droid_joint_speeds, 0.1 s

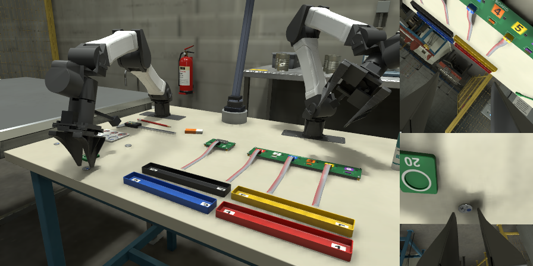R joints 13 57 45 56 90 0, 591 -181 19, 37 8 -92, -23 97 -1, 31. L joints -47 -29 138 42 33 -23, 291 350 135, 79 -38 -48, 12 86 -49, 75. Camera 1053 342 304, -86 -40 -31, -43 90 1

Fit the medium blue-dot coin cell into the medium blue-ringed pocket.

[-0.01, 0.02, 0.06, -0.05, -0.01, 0.00, 0.59, 0.00, 0.00, 0.00, 0.00, 0.00, 0.00, 0.00]
